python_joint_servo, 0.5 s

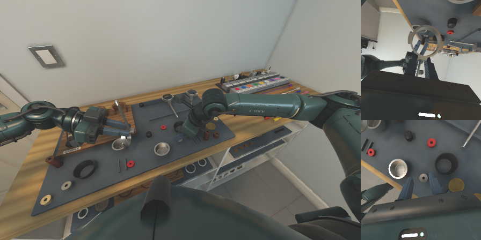R joints 80 44 -87 122 -109 63 22, 416 -53 79, 25 41 -88, 85 -52 0, 39. L joints 82 70 -92 114 -35 47 104, 401 132 151, 0 -90 -43, 100 0 1, 20. Torso joints 387. Base. Camera 111 -11 458, 71 -10 -70, -14 -99 0
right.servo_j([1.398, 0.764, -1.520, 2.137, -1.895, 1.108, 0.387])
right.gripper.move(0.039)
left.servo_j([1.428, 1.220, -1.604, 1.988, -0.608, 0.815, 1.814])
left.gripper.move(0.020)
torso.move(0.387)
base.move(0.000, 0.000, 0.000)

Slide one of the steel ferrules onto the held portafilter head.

right.servo_j([1.398, 0.743, -1.518, 2.119, -1.917, 1.123, 0.445])
left.servo_j([1.428, 1.220, -1.603, 1.988, -0.606, 0.815, 1.813])
left.gripper.move(0.000)
